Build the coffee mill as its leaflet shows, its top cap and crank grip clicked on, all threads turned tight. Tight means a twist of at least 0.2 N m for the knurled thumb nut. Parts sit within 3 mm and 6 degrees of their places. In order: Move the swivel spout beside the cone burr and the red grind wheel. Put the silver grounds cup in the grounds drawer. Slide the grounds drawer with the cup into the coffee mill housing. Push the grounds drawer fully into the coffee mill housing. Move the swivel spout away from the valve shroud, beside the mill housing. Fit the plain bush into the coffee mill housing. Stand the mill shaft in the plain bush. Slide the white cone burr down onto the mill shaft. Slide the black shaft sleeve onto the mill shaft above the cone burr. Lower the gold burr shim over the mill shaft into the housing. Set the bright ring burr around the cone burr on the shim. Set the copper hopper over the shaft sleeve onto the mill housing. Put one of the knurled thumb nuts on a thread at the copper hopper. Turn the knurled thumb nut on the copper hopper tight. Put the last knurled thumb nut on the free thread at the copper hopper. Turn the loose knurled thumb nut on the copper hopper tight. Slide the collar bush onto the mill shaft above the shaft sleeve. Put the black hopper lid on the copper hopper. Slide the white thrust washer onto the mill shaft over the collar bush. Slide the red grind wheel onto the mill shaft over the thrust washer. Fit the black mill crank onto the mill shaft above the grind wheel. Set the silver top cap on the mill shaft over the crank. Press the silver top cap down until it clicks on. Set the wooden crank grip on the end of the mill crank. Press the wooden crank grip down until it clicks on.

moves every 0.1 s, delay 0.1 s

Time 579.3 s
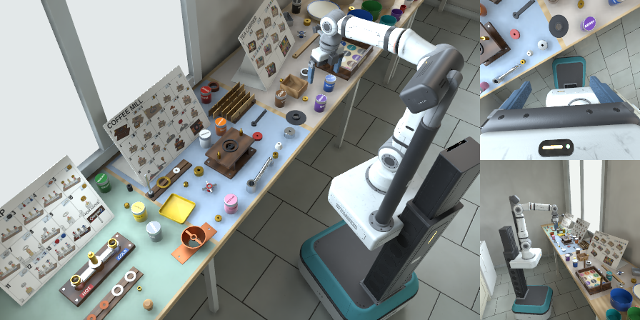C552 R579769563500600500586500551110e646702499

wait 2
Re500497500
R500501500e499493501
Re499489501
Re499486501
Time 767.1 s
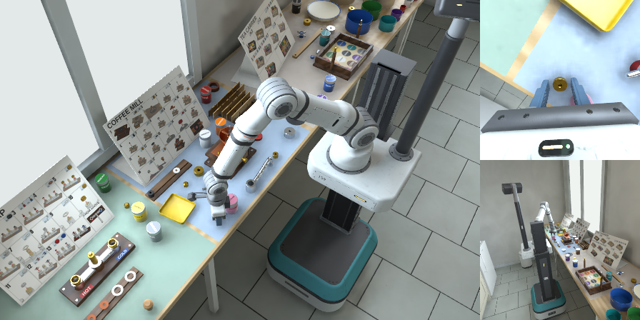C552 R482851457500600500485500599040e528714476

R500499500500499500493
hold
hold
hold
R500500500500500500493
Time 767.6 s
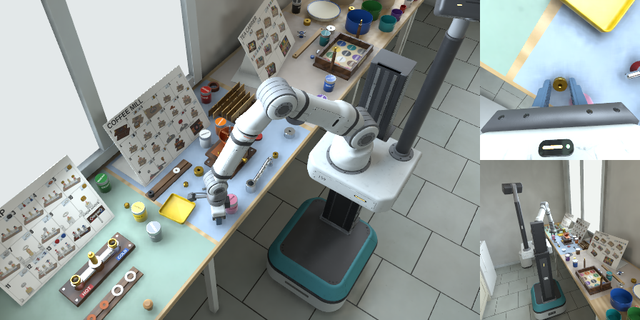C552 R482851457500600500484500599033e528714476

hold
R501500500500500500493
hold
hold
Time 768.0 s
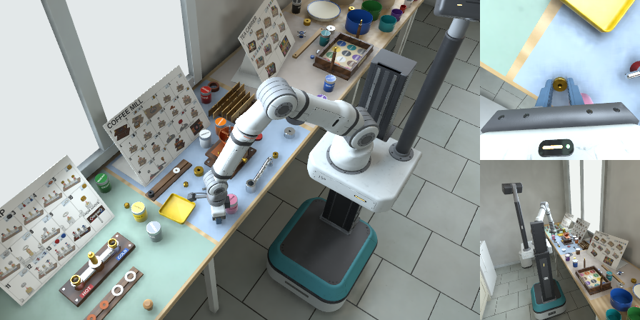C552 R482851457500600500484500599026e528714476

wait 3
R500493500
R500484501
R500470502
R500459504
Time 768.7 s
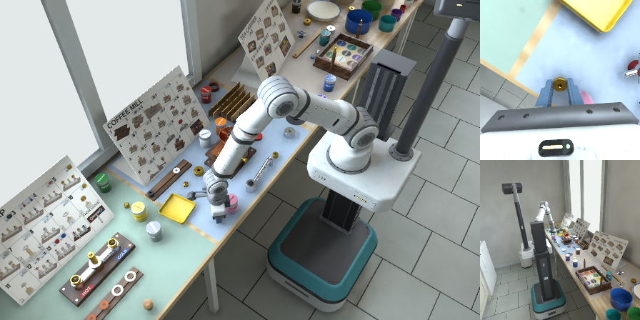C552 R482847457500600500484500599026e531710477

R499453512
R498455522
R498464534
R498473543
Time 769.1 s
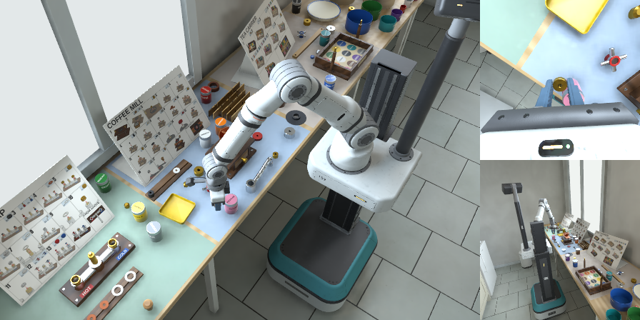C552 R482831462499600500484500599026e538701482

R497482548
R497486550
R497489551
R496489551501499500500
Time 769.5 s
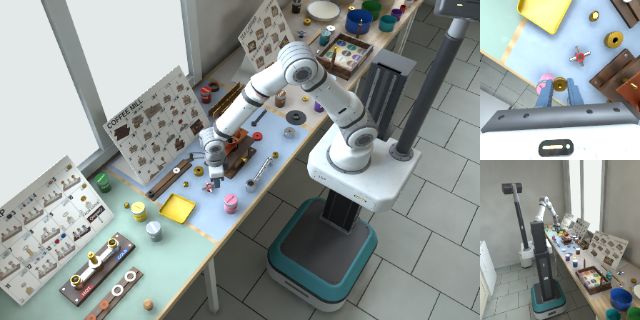C552 R481821483500600499484500599026e543694496

R496489552
R497489551
R497492549
R497497545
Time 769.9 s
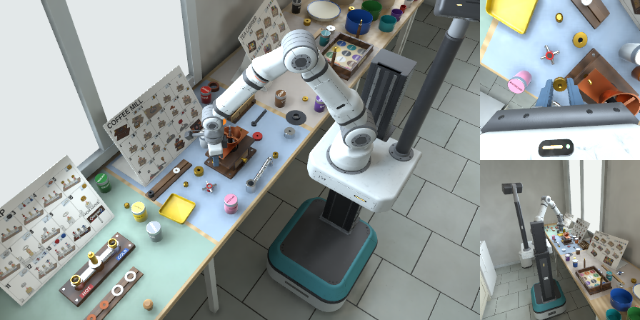C552 R479817505500600500483500599026e544693506

R498505532
R499509517
R500507506
hold
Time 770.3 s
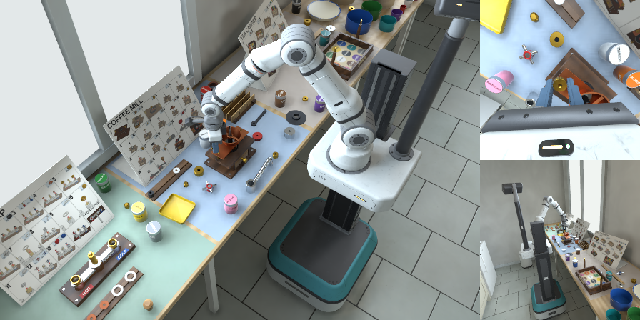C552 R478818516500600500483500599026e543694510

hold
R500500500
hold
R503501500
R506501501
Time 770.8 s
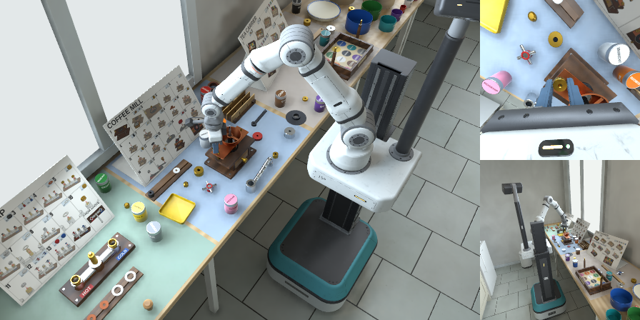C552 R478819516500600500483500599026e542694510

R507501501
R507501501
R504503500
R502505500
